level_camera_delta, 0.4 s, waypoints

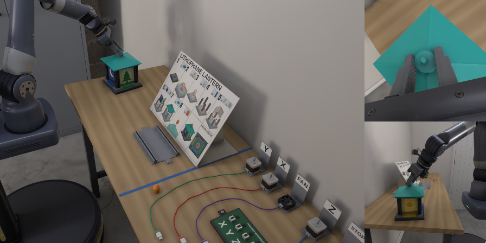R -265 672 1451, 61 79 6, 10 0 -100, 27. Base. Camera 850, 3 59 80, 100 -5 0

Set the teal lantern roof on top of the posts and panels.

R500510500500500500489 B500500500
